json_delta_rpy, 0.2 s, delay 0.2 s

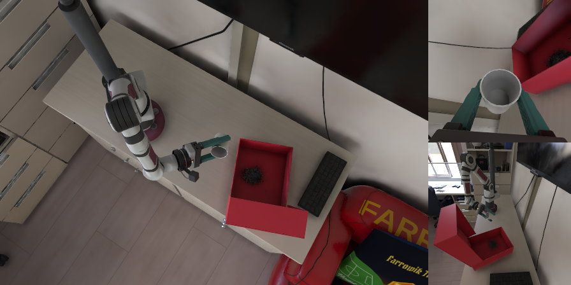R 265 -219 942, 94 15 -29, -21 -40 -89, 52. Camera 155 -516 2006, 7 28 -96, 97 -25 0

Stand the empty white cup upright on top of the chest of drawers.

{"arm": {"position": {"x": -9.3, "y": -1.3, "z": -9.3}, "rotation": {"roll": -7.4, "pitch": 1.3, "yaw": 3.0}, "grip": 0.60}}
